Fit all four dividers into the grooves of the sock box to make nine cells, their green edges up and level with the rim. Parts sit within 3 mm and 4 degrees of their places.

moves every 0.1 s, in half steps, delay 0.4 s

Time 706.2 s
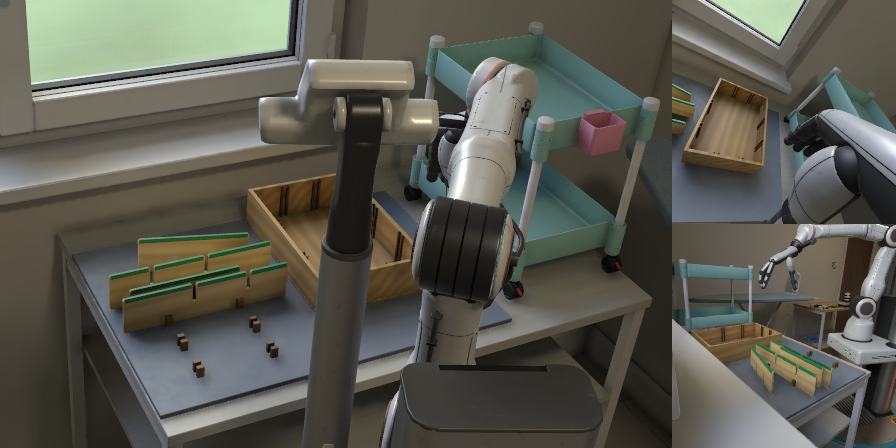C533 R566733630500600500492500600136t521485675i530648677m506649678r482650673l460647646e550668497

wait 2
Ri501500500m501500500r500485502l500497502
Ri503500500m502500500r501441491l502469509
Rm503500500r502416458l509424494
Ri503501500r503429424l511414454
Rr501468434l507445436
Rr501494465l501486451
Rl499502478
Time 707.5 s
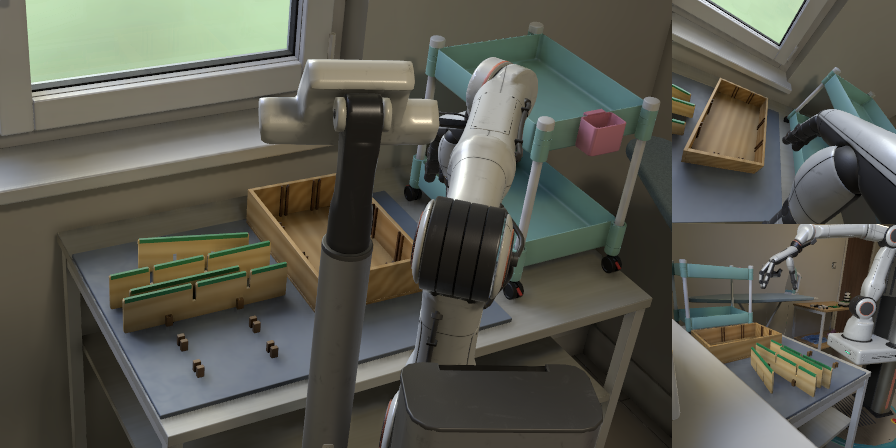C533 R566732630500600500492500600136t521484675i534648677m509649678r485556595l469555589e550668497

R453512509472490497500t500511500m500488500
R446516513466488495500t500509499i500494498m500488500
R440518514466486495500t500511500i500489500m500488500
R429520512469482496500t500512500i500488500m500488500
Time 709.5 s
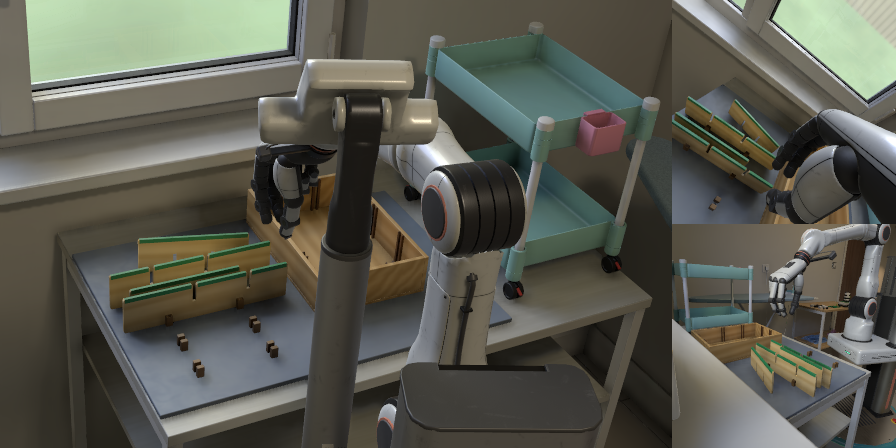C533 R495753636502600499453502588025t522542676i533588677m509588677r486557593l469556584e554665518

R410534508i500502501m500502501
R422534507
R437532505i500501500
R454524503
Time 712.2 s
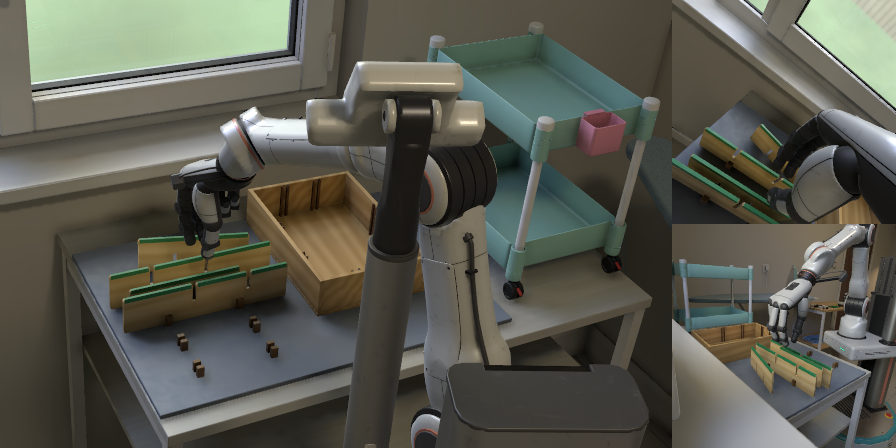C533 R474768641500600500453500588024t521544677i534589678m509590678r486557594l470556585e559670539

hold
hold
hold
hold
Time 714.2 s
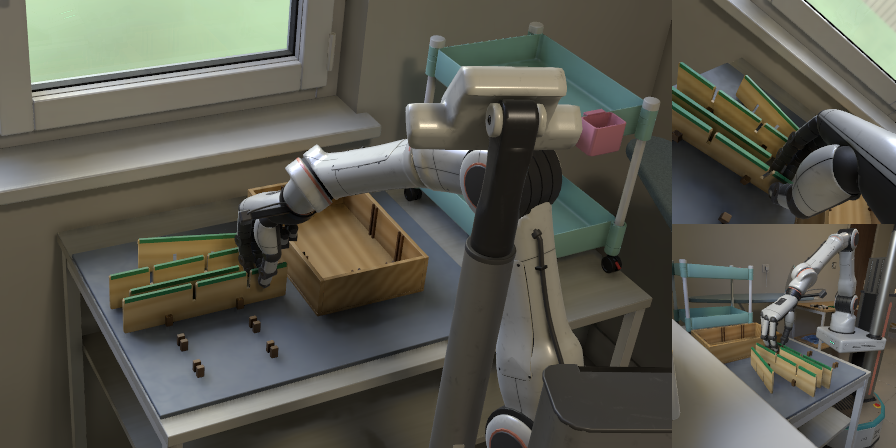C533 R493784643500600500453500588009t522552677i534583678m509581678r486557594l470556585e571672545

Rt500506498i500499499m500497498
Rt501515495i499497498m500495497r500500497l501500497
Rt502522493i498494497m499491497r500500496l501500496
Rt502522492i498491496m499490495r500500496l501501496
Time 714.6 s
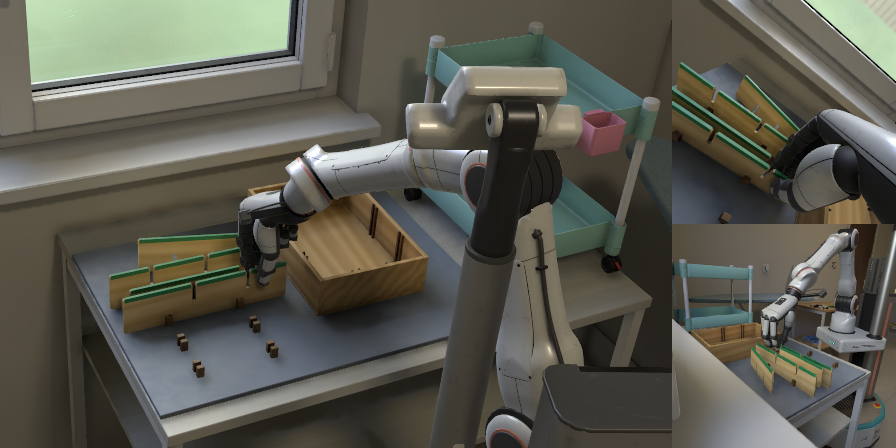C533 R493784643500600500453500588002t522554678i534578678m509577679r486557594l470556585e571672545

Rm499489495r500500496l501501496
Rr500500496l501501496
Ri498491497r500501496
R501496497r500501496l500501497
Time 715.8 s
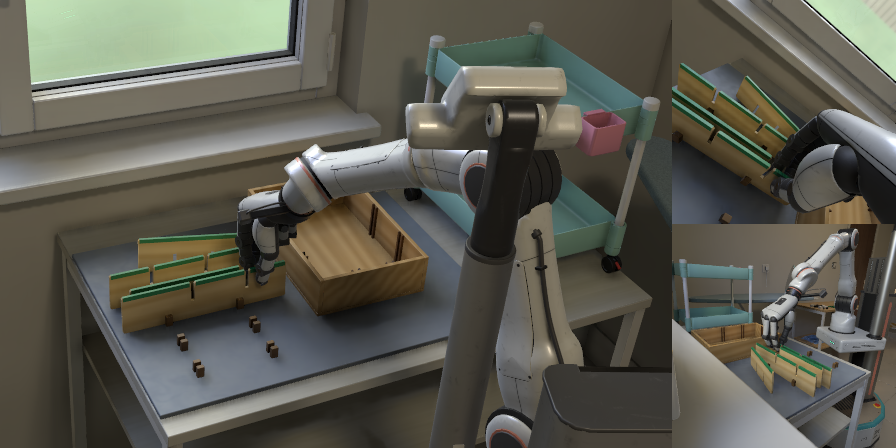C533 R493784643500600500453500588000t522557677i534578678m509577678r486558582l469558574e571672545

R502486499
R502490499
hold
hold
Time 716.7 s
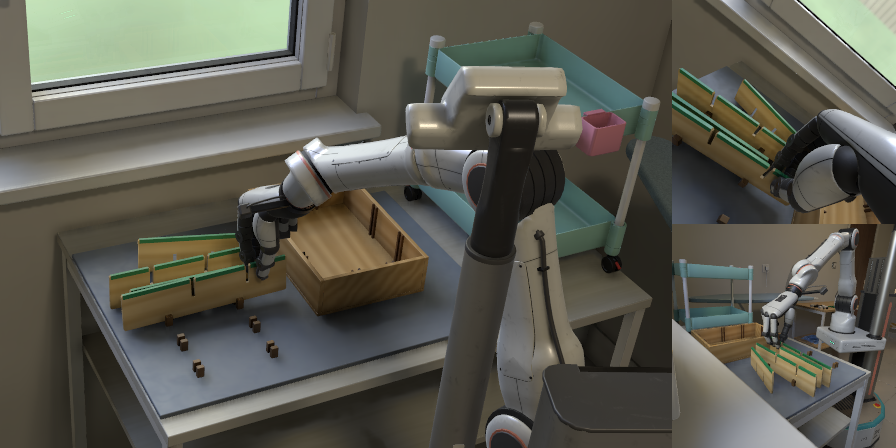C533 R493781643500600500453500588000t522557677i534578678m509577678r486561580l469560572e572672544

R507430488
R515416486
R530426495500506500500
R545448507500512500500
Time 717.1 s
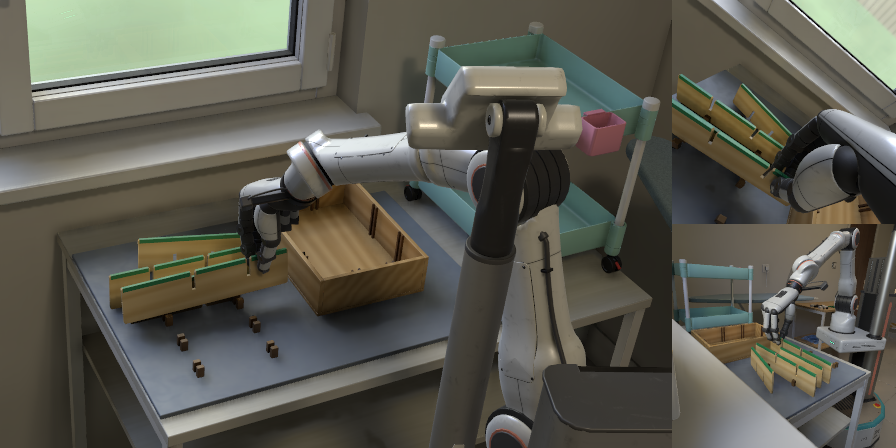C533 R493775643500600500453500588000t522557677i534578678m509577678r486561580l469560572e574670541

R546470513500522500500
R542484514500532500500
R537492514502538499500
R536496515502538499500
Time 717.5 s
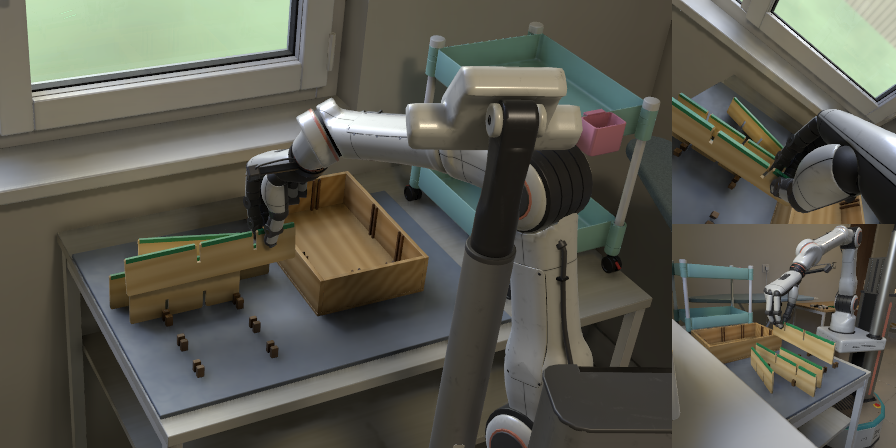C533 R498759641500600501456499590000t522557677i534578678m509577678r486561580l469560572e580668535

R536496515502538499500
R536498515501536497500
R536498515502536496500
R536500515502538496500
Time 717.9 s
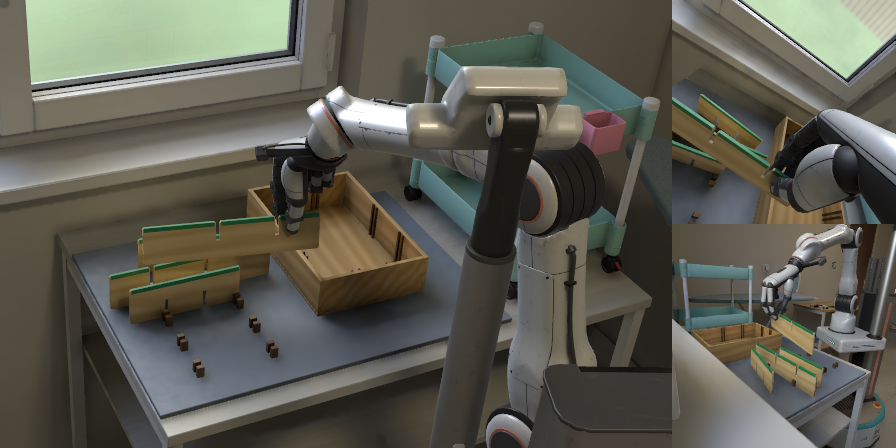C533 R507756645499600501479499598000t522557677i534578678m509577678r486561580l469560572e581667533

R536500515503538498500i498490496m499491496
R536500515503538498500
R536500515501536497500
R536500515501536497500
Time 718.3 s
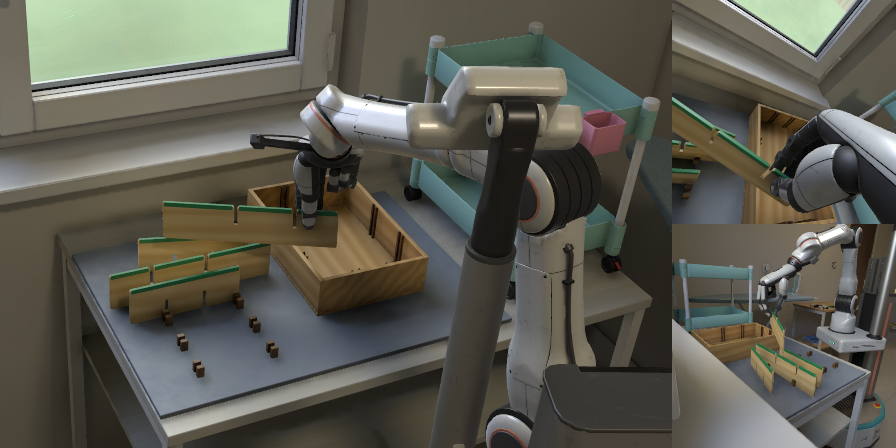C533 R514756648500600502507498600000t522557677i534578678m509577678r486561580l469560572e579668535

R536500515503538498500
R536500515503536498500
R536500515502536499500
R536500515501538497500
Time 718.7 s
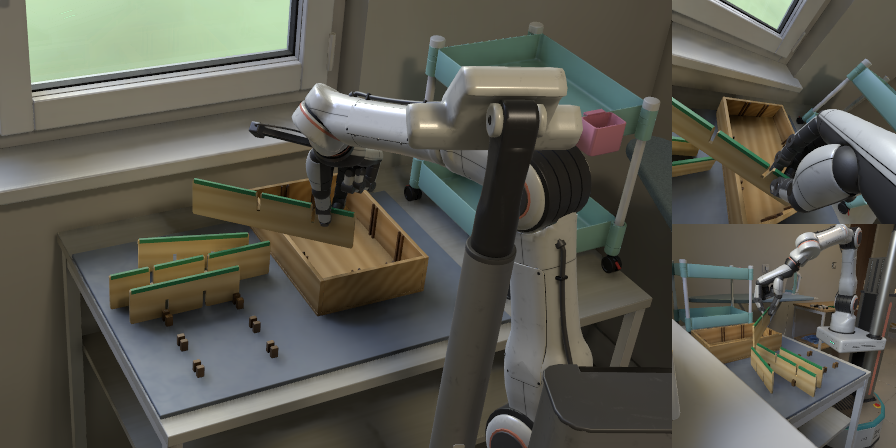C533 R522756652502600503534497594000t522557677i534578678m509577678r486561580l469560572e576669539

R536500515501538497500
R536502515502536499500
R536502515503536498500
R537502517501536497500
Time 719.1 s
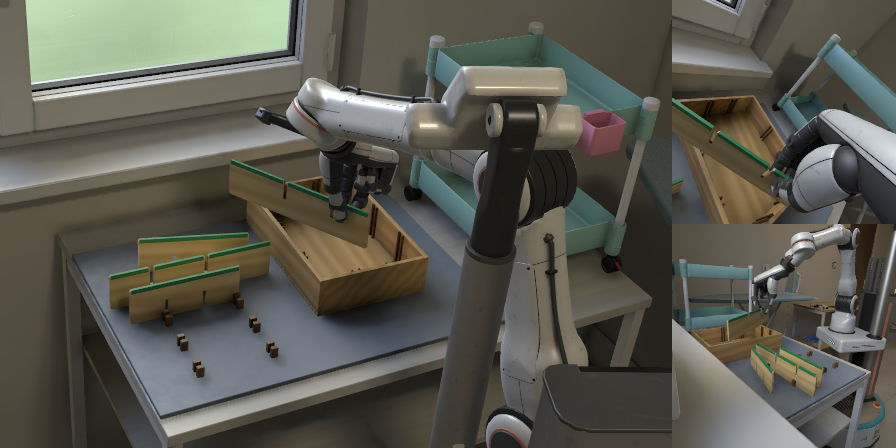C533 R529756655503600503559496581000t522557677i534578678m509577678r486561580l469560572e573671544

R540506517501534497500
R540512517502530499500
R531514511502518499500
R520514506
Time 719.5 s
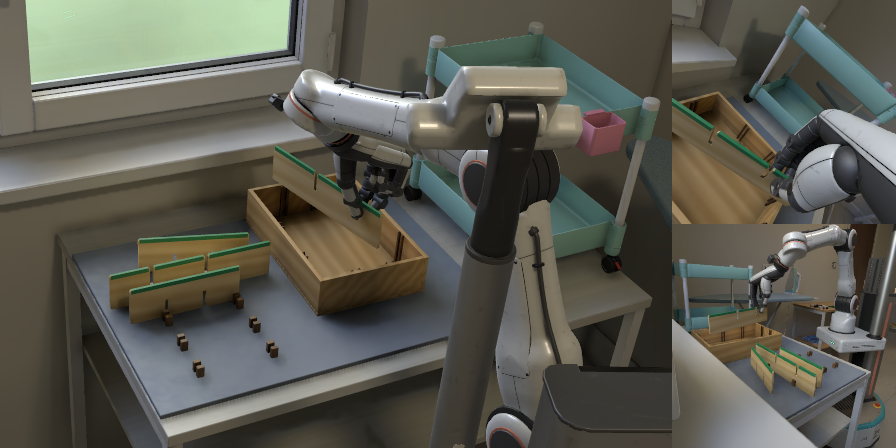C533 R537756659505600504579494561000t522557677i534578678m509577678r486561580l469560572e570675551

R508508502
hold
hold
hold
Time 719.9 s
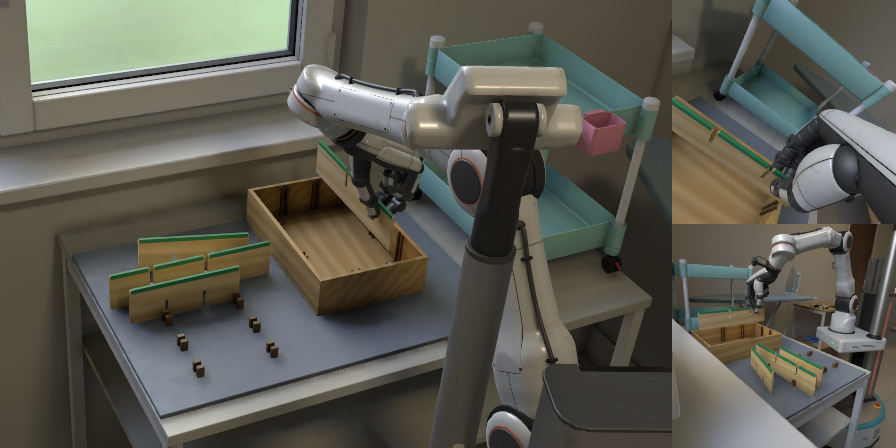C533 R544759662506600503589493546000t522557677i534578678m509577678r486561580l469560572e569677555

R502502499
R503506501499498503500
R503508501
R502506499501498502500
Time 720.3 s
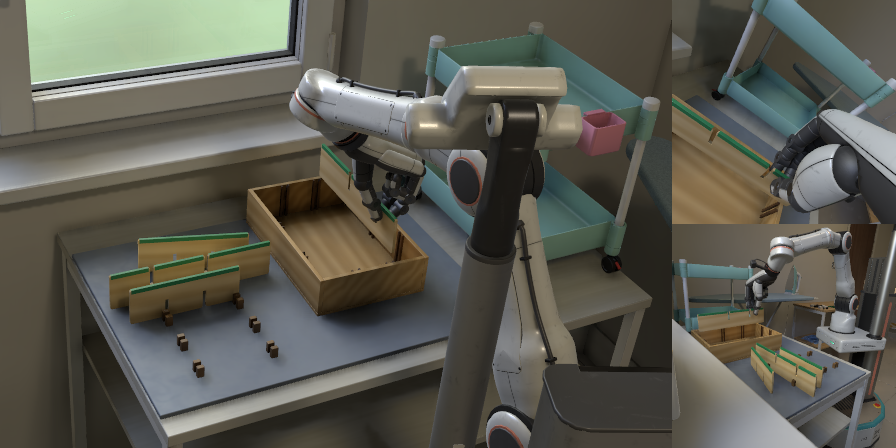C533 R544760662506600503589493546000t522557677i534578678m509577678r486561580l469560572e568677556

R502508499
R502510499500500500500
R501510502
R499508506
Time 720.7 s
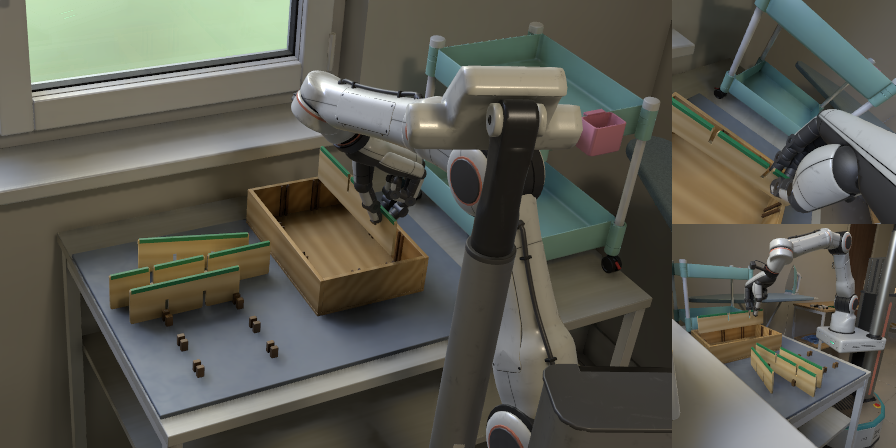C533 R544762663505600503588494547000t522557677i534578678m509577678r486561580l469560572e568677556

R501510502504500502500
R502514496
R504514495504500502500
R503516493504500502500
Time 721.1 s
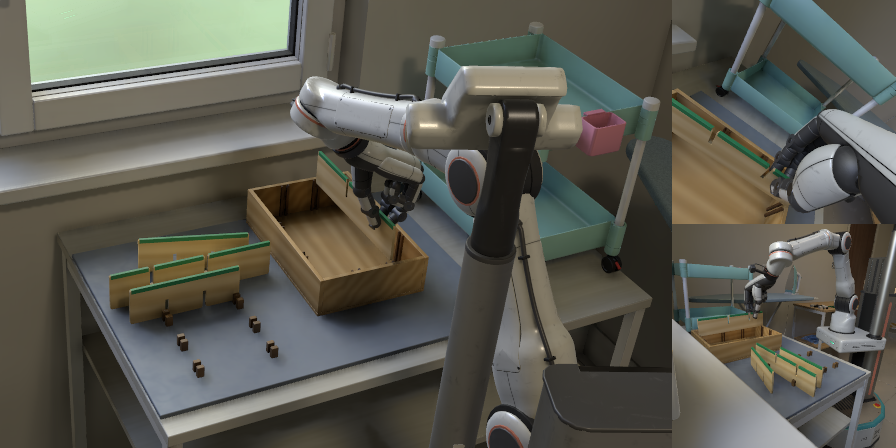C533 R544765664505600502588494547000t522557677i534578678m509577678r486561580l469560572e568678557

R504510495
hold
Ri497489496
hold
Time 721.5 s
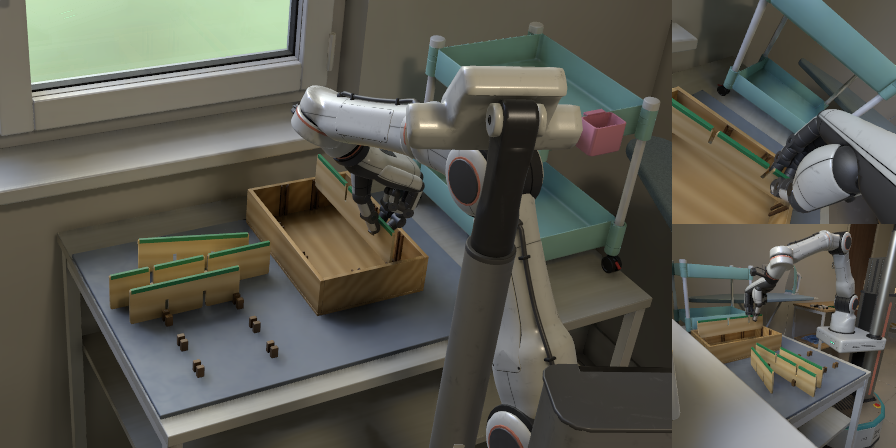C533 R544769663504600505588494547000t522557677i534578678m509577678r486561580l469560572e568677556

hold
R502502499
R502508499503500501500
R502516499
R502522496
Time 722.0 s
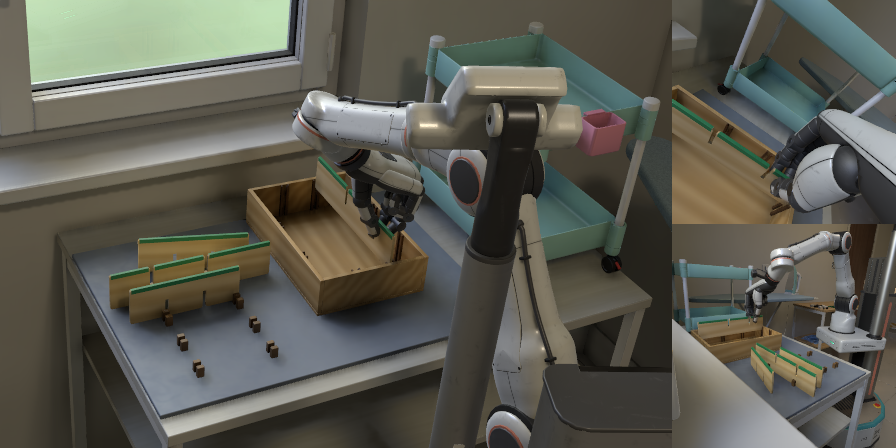C533 R544769663504600505588494547000t521557677i533578678m509577678r486561580l469560572e568677556

R502530496
R502532499
R502532499
R502528499
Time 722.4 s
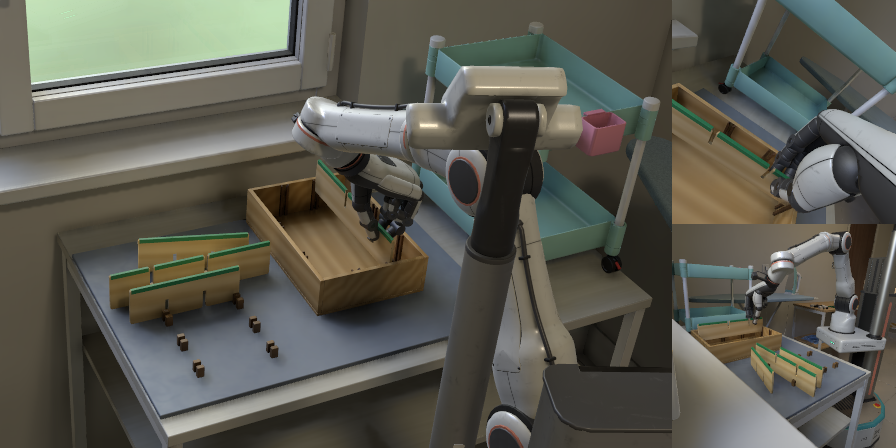C533 R544773663504600506588494547000t521557677i533578678m509577678r486561580l469560572e568678557

R503520498
R503512498t502515495i498492497m500493497
R503506498t500505498i499497499m500498499
R502502499t500499500i500501500m500501500
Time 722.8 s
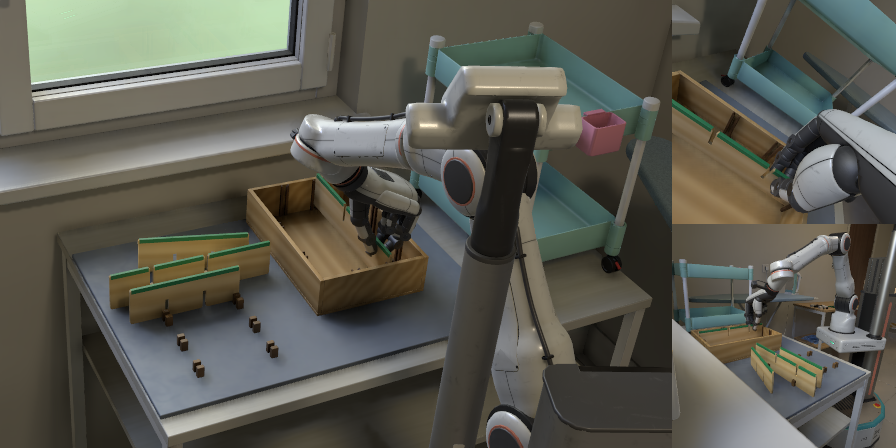C533 R544780663504600506588494547000t521557677i533578678m509577678r486561580l469560572e567679559

Rt500499500i500502500
Rt500499500i500502500m500502500
Rt500498500i500502500m500502500
Rt500494500i500505500m500506500r500499502l500499502
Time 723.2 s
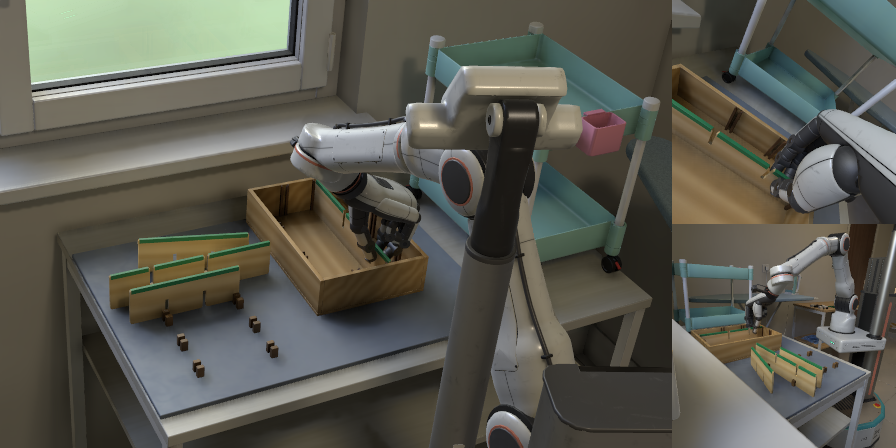C533 R544782663504600506588494547002t521555677i533578678m509578678r486561580l469560572e566680559

Rt500493500i500506500m500506500r500500505
Rm500505500r500498505l500498505
Rr500497509l501497508
R501494497m500502500l501498505
R501480497t500497500i500503500m500504500r500501505l501500502
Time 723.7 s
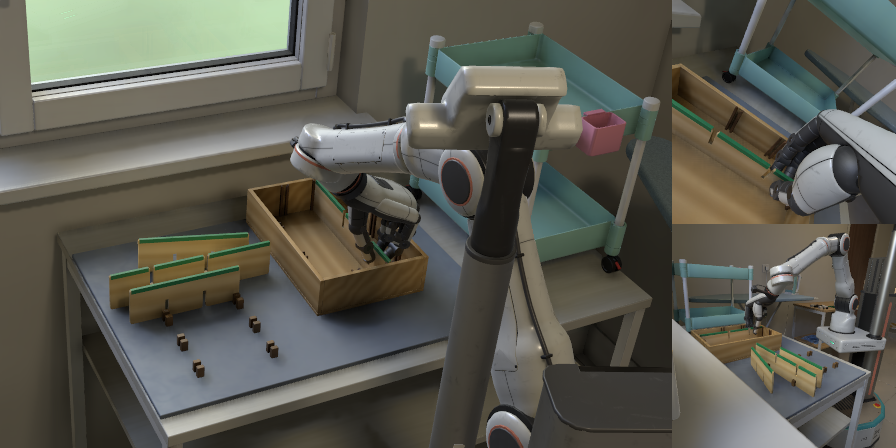C533 R544783663504600506588494547010t521551677i533582678m509582678r486560581l468559573e566680559

R501462497r500500503l501500502
R493440497500498500500r500500503
R482426495499494498500
R461440492498484497500r500499502l500500502
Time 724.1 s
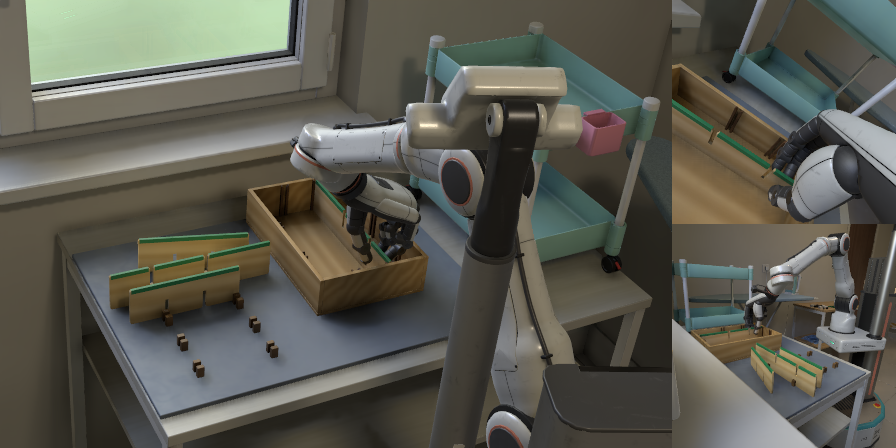C533 R544782663504600506588494547018t521547677i533586678m509586678r486557590l469556580e567679559

R444466486498474497500l500500502
R439484487497468495500
R439490487497464495500l501499501
R439496487497464495500
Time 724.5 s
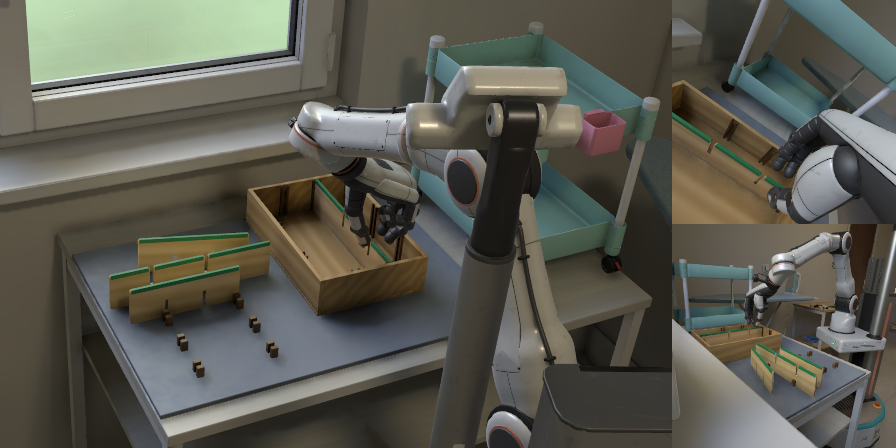C533 R541769663504600506586493550024t521544677i533589678m509590678r486558593l470556582e567677555

R441498486498466497500
R441500486496466498500
R441498486496464498500
R441498486498464497500
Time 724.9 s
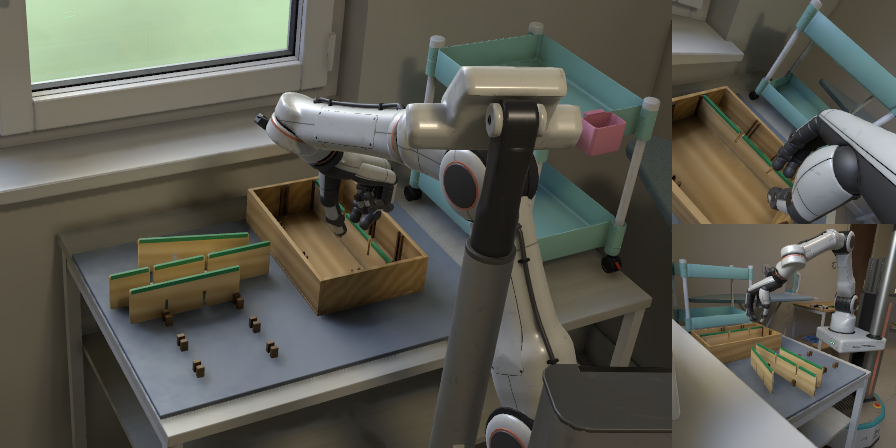C533 R527766660507600505571491570024t521544677i533589678m509590678r486557594l470556584e565676552

R441498486498466497500
R442498487496466498500
R442498487496466498500
R441498486498466497500
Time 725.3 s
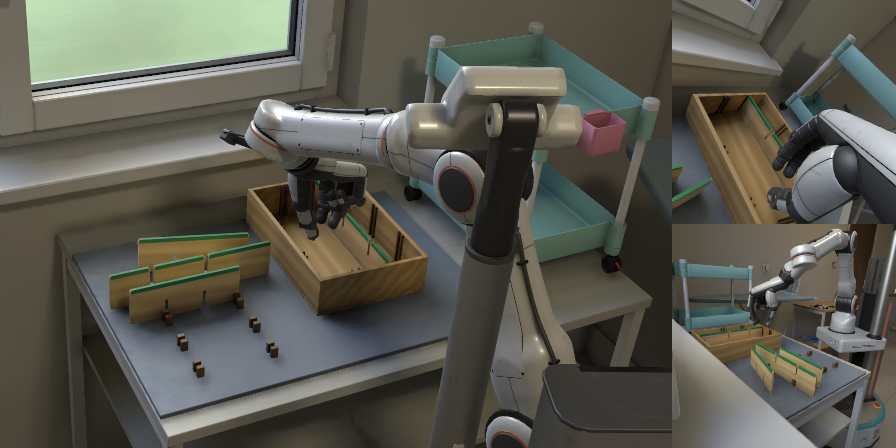C533 R514766657510599504549491586024t521544677i533589678m509590678r486557594l470555584e563676550

R441498486498464497500
R441498486496464498500
R441498486496464498500
R441498486496466498500
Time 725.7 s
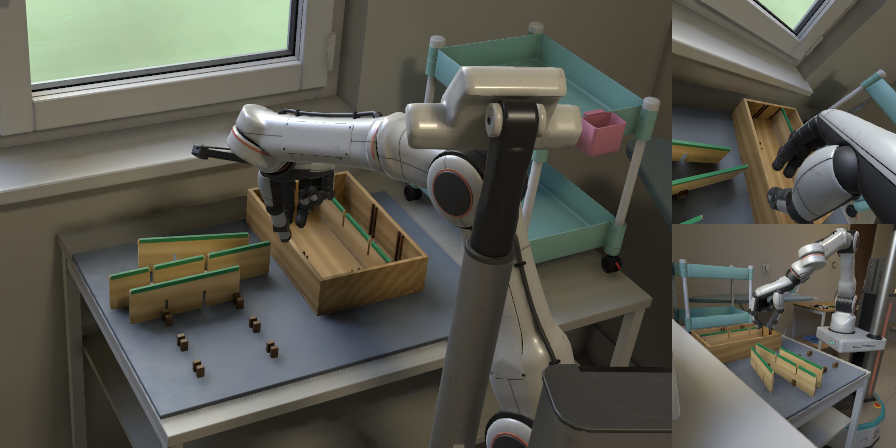C533 R501766654513599505525492597024t521544677i533589678m509590678r486557594l470555584e561677549

R442498487496466498500
R442498487498466497500
R441498486498464497500
R441502486496466498500
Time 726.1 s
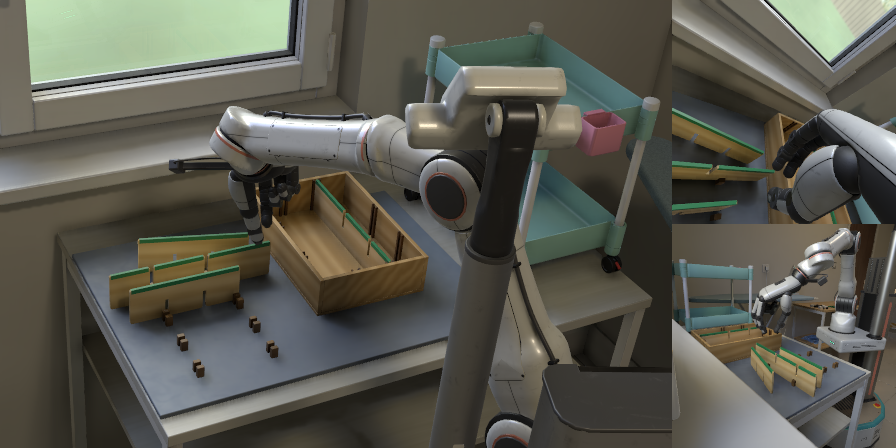C533 R487766651516599506497494600024t521544677i533589678m509590678r486557594l470555584e558678548

R444506486497468499500
R446514487497472499500
R453520490497480499500
R470524493498490501500
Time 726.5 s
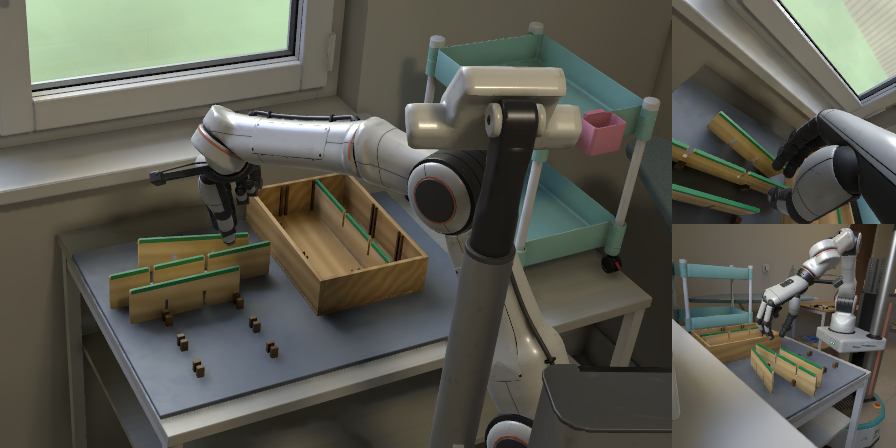C533 R474766648518598508471498596024t521544677i533589678m509590678r486557594l470555584e554680550

R488520496
hold
R502500499
hold
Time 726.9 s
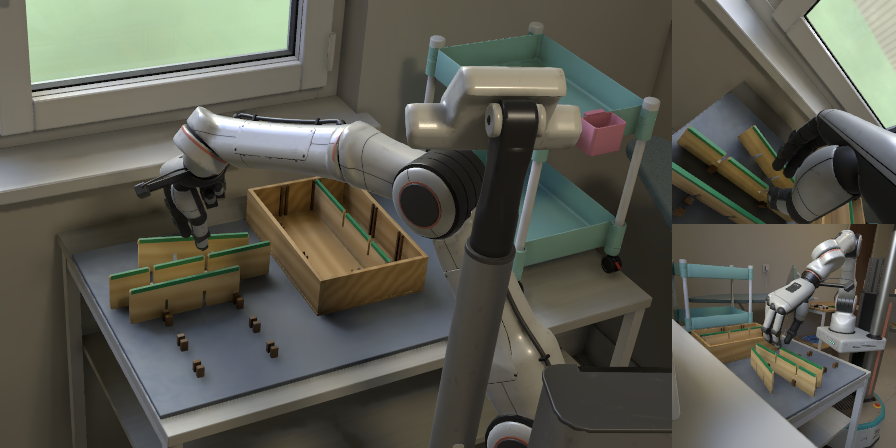C533 R462770646519598510453501588024t521544677i533589678m509590678r486557594l470555584e550683552

hold
R503512498500498500500t501502500i500499500m500499500
R503528498t501506499i500498500m500497499r500500499
R503540498t500503500m500497500
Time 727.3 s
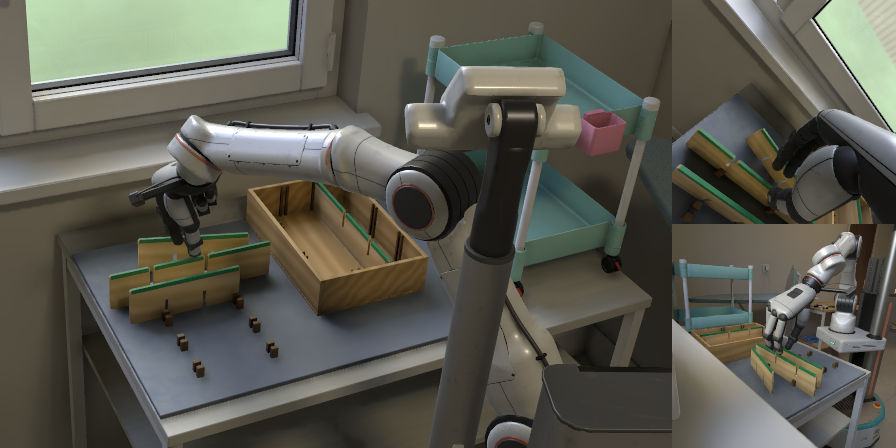C533 R462772646518598510453500588024t521544677i533589678m509590678r486557594l470555584e550684552

R503540498501500502500t500502500m500499500
R502532499t500506498i500497499m500497499r500501498l500501498
R502520499t500504500i501496500m500496500r500501500l500500501
R502506499t500504500m500495500r500500501l500500501
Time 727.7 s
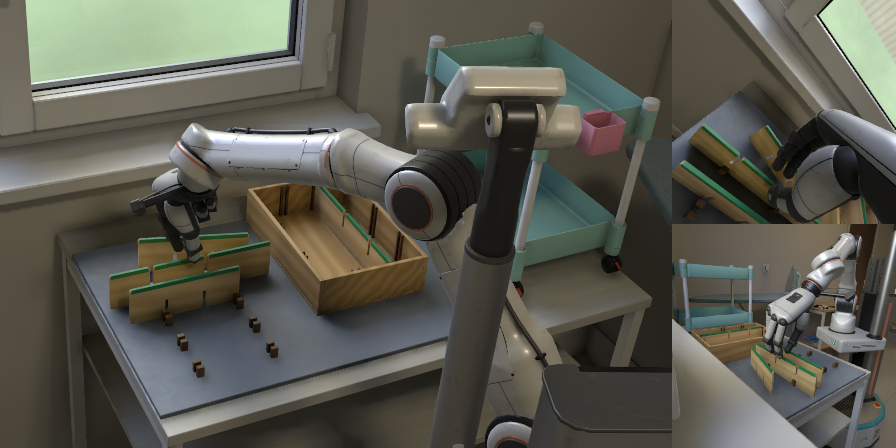C533 R462778646519598510453500588018t522548676i533587678m509587678r486557594l470555584e549684552

Ri500497501m500496501
Rt500503500i500496500m500495500
Rt500503500i500495500m500495500
Rt500504500i500494500m500495500
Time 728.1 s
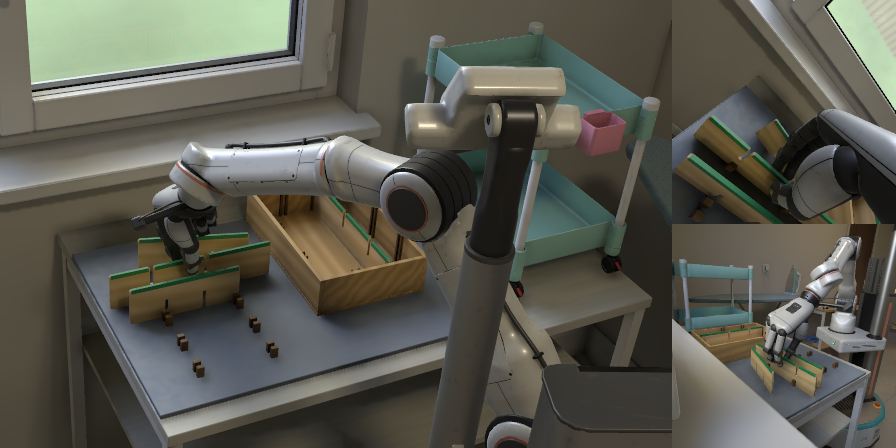C533 R462783646518598510453500588010t522552676i534584678m509583678r486557594l470555585e548685553

Rt500499500i500495500m500499500
Rt500501500i500498500m500499500
Rt500508497i499497498m500496498r500500498l500500499
Rt501516495i498495498m500493497r500500496l501500496
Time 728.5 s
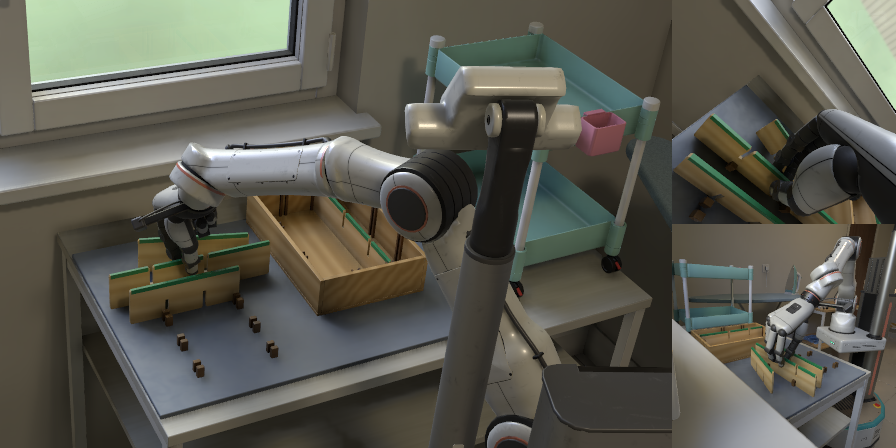C533 R462783646518598510453500588003t522554677i534579678m509578678r486557594l470555585e548685553

Rt502519494i498493497m499492496r500500496l501501496
R502496499t502517494i498492497m499492496r500500496l501501496
R502482499m499491496r500500496l501501496
R502466499r500500496
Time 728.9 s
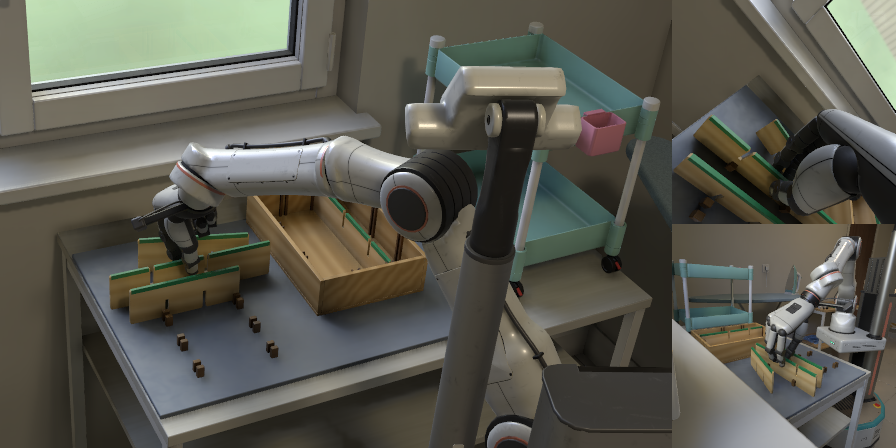C533 R462783646518598510453500588001t521555676i534577678m509577678r486557592l470555583e548685553

R502444499r500501496l500501497
R503430498r499501496l500501497
R508416502
R517414508r499501496l500501497
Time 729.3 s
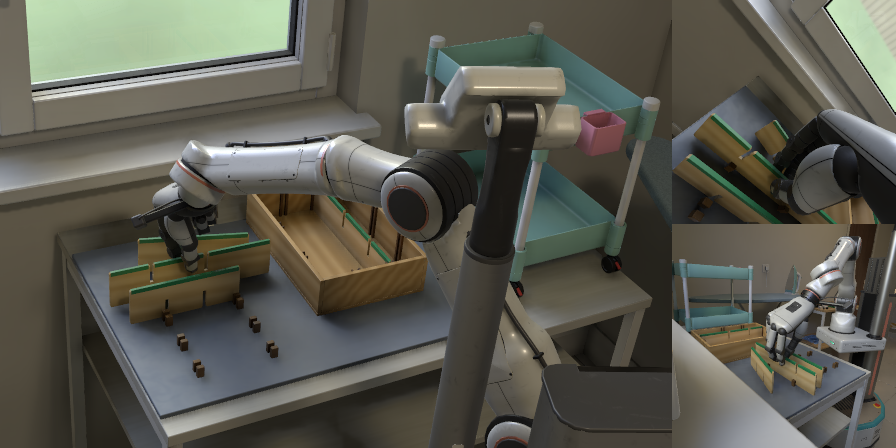C533 R462780646518598510453500588000t521556676i534577678m509577678r486557587l470557578e549684553

R533432514500490500500
R545458519500478500500
R548478519500470500500r500502498l500501498
R544488517501466502500
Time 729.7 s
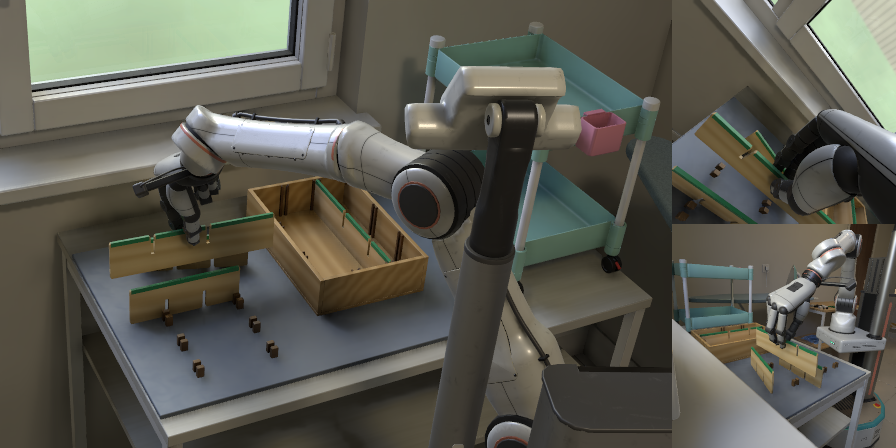C533 R463763647518598510453499588000t522556676i534577678m509577678r486558583l469558575e552681550

R542494518501466502500
R542494518499466503500r500502499
R543496520499466503500
R545496519501464502500
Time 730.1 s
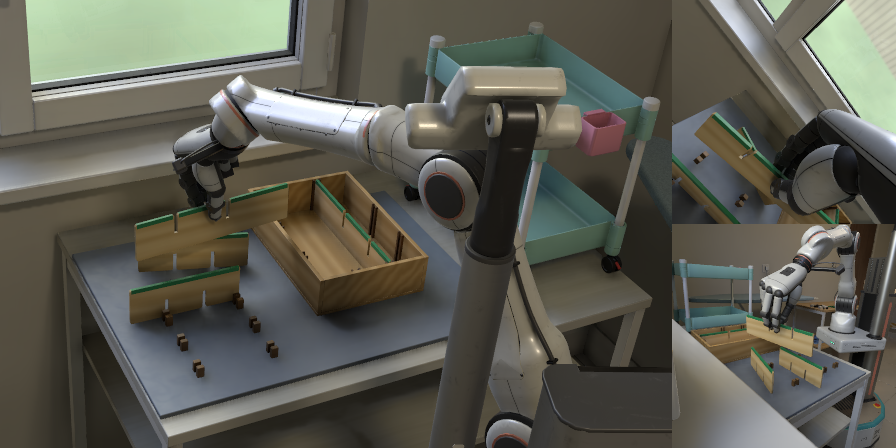C533 R472757651515598514435499576000t522556676i534577678m509577678r486560580l469559572e561677549

R544500517501464502500
R543498520501466502500
R542498518499466503500
R542498518499464503500
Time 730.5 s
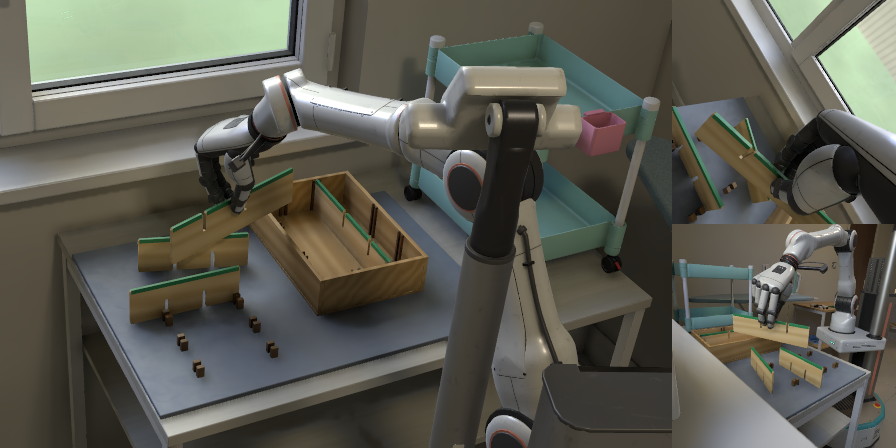C533 R481757656510598518417498556000t522556676i534577678m509577678r486561579l469559572e568675550

R543498520501464502500
R542498518500466500500
R542500518500466500500
R543500520500464500500
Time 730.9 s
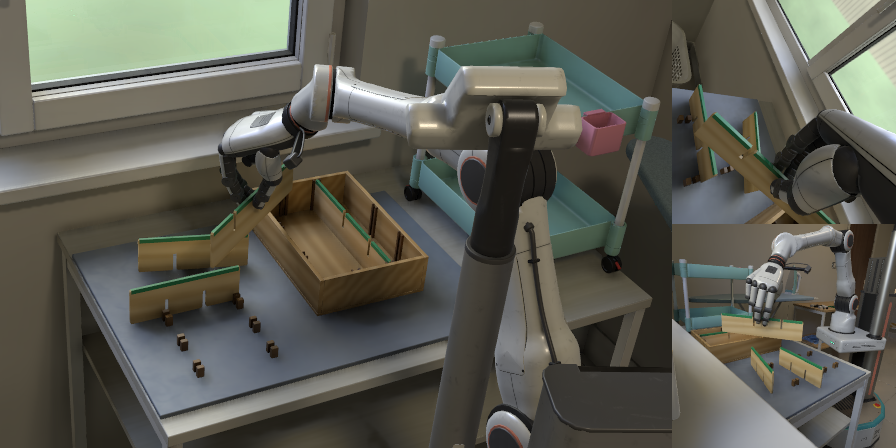C533 R490757661503598522405496532000t522556676i534577678m509577678r486561579l469559572e572675553

R545498519498464501500
R544498517499466503500
R545500519500464500500
R543502520500464500500
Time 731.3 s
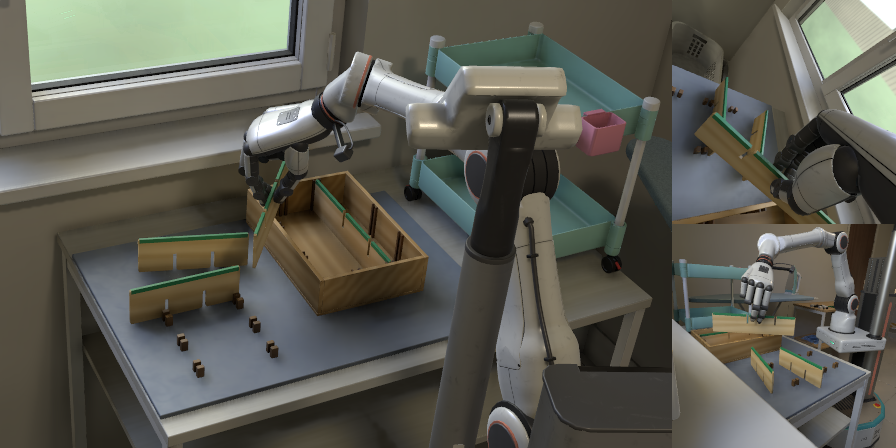C533 R498757665497597523400496505000t522556676i534577678m509577678r486561579l469559572e574678560

R543502520500466500500
R545504519499466498500
R546508520499468498500
R545514521497474499500
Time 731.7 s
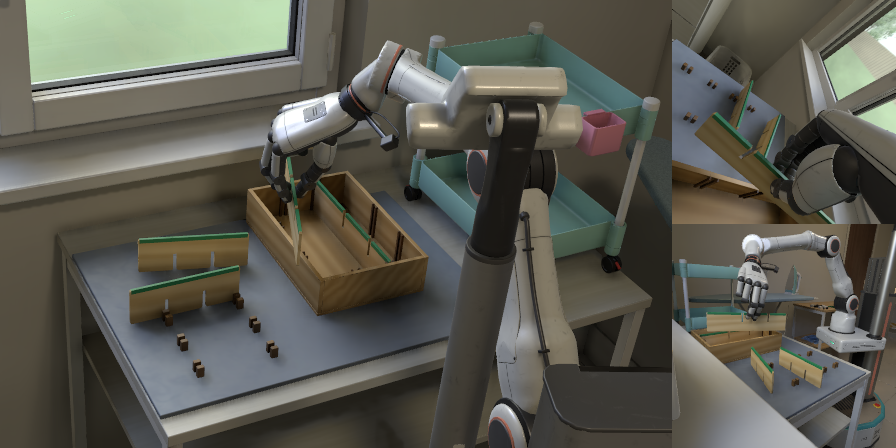C533 R507757670489597523403494478000t522556676i534577678m509577678r486561579l469559572e576683570

R533516514497486499500
R519516507
R509510499
R503504498501500497500
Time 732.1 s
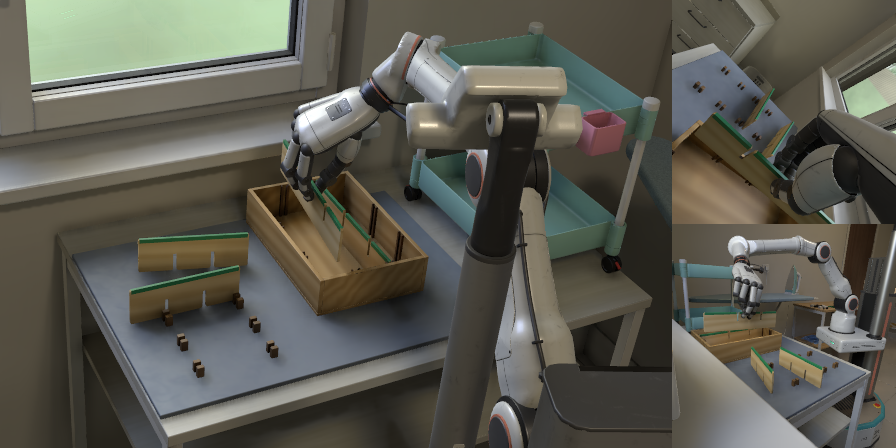C533 R516758674484597520410494456000t522556676i534577678m509577678r486561579l469559572e578692580

hold
hold
R504498500500498500500
R507502500503494501500
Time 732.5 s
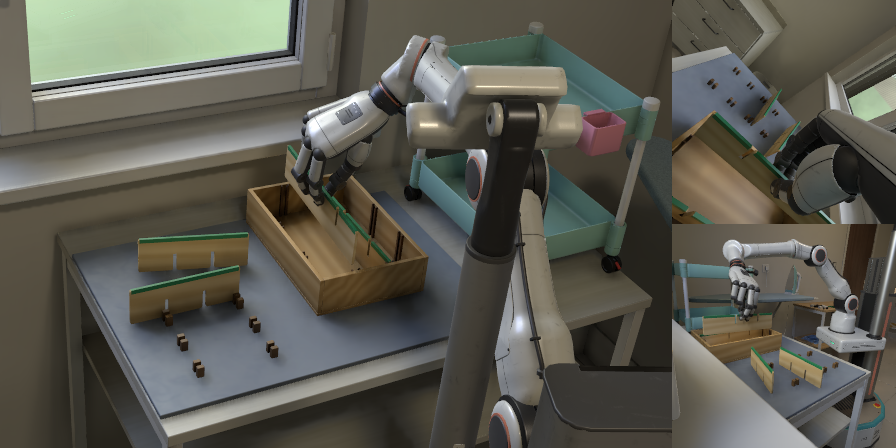C533 R518761676484597519411495454000t522556676i534577678m509577678r486561579l469559572e578694582

R507506500
R503506498
R502508499
R502510496
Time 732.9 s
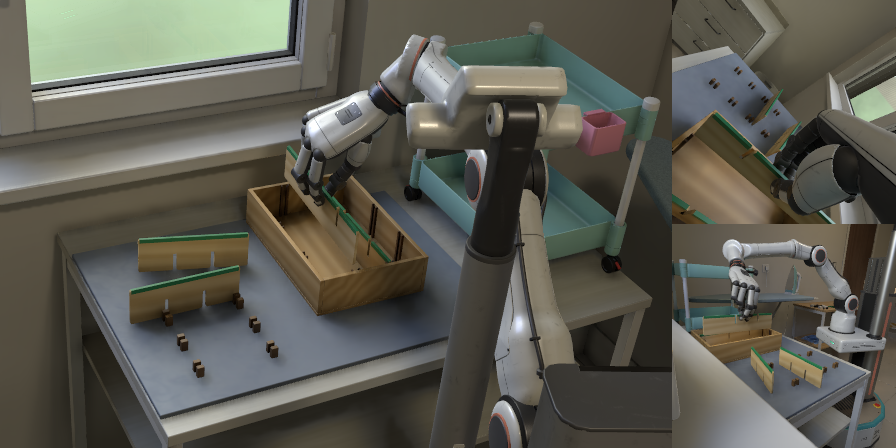C533 R519761676484597520412495452000t522556676i534577678m509577678r486561579l469559572e578694583

R503510493
R505506492
R504506495497500499500
R502510499
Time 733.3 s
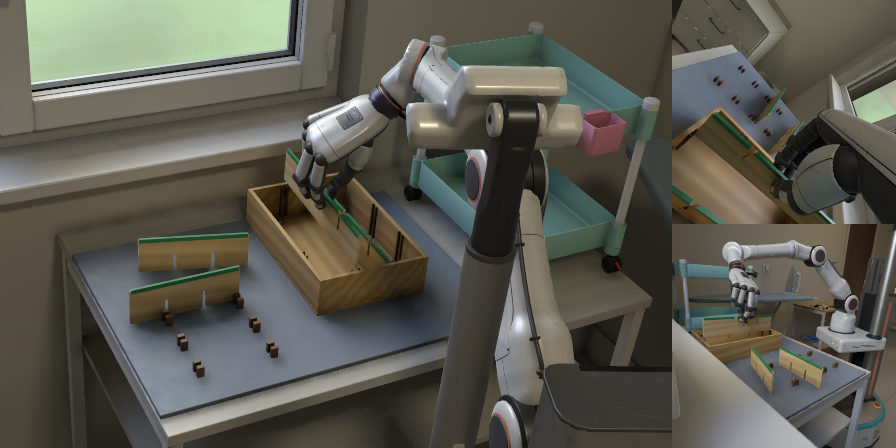C533 R519764676484597520413495452000t522556676i534577678m509577678r486561579l469559572e578694583

R499516503496500498500
R498514501
R500508500
hold
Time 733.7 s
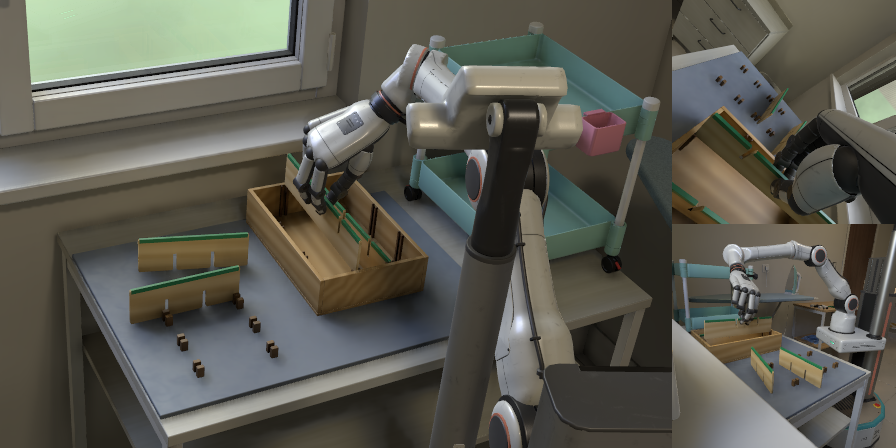C533 R519766675484597519412495452000t521556676i533577678m509577678r486561579l469559572e578695583

hold
hold
R502502499498500501500
R502508499
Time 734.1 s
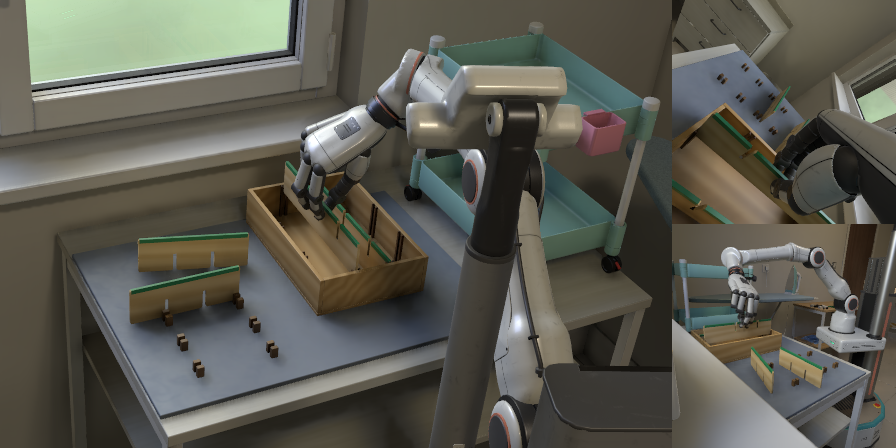C533 R519768676485597518412495452000t521556676i534577678m509577678r486561579l469559572e578696585

R502516499
R502522499
R502530499
R502534499
R502532496
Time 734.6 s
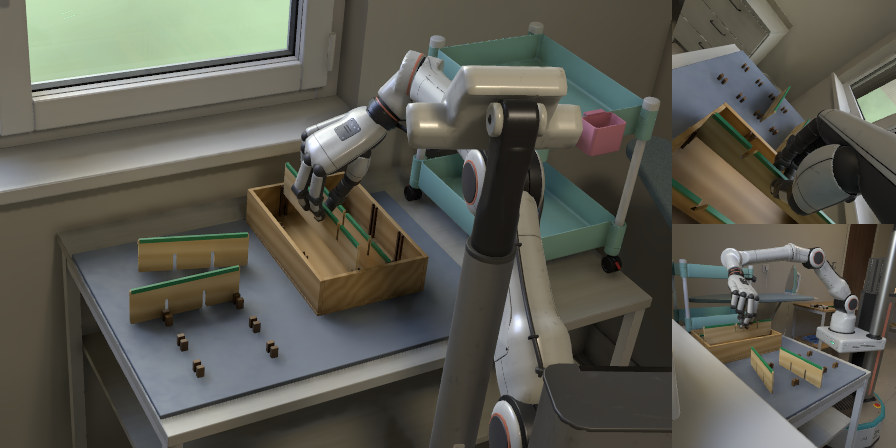C533 R519770676485597517412495452000t521556676i534577678m509577678r486561579l469559572e578697585

R503528498
R502520499
R502512499t501512496i499494498m499493497
R501506497t500504499i500498499m500498499
